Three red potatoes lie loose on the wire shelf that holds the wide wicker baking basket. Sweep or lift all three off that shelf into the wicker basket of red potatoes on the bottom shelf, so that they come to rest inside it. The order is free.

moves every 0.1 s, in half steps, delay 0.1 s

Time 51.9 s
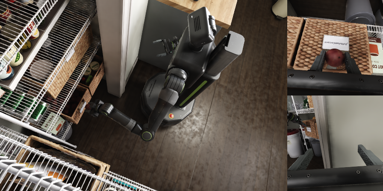C569 R563820468404507473472497596110e679807448 L442830347431568525465500406045e545801300

R503462501e499460498 L502458499e500460500
R501460502e500460500 L500458500e500460500
R501458502e500460500 L501456502e500460500
R502458499e499460498 L503458501e500460500
R502460499e499460498 L503458501e500460500
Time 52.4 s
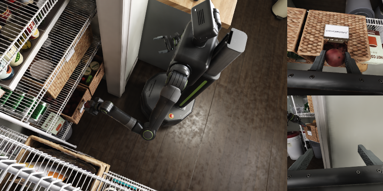C569 R563808468404507473472497596110e679793448 L442818346432568525465500406045e545788299

R503460501e499460498 L503460501e501460502
R503466501e497460499 L501462502e501464504
R503472501e497464499 L500470500e502468506
R501478502e497474499 L502476499e501476504
R501486502e497484499 L503484501e500484500
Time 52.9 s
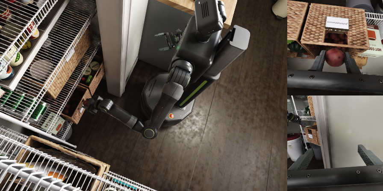C569 R563799468404507473472497596110e679783448 L442810346431568525465500406045e545779300

R503492501 L503490501
hold
hold
hold
L478502511
L453510521
